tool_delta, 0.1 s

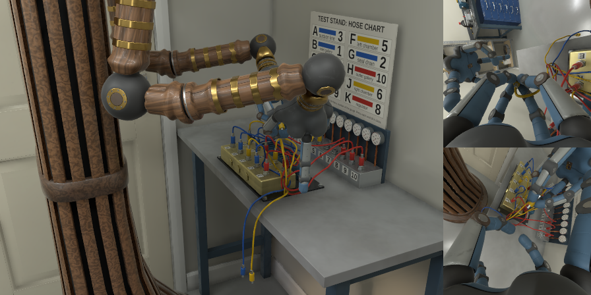R 164 409 1073, -9 71 70, 99 0 13, 17, tips 0 -19 163, 145 0 158, 0 18 162, -143 0 160. L 148 409 1179, 10 56 -82, -75 59 30, 8, tips 0 13 179, 14 0 178, 0 -15 179, -14 0 179. Camera 1485, -1 38 93, 100 3 0

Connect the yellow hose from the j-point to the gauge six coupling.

R501501500500500500501t500500500i500500500m500500500r496500497 L500500500500500500492t500477486i470500479m500531478r532502477
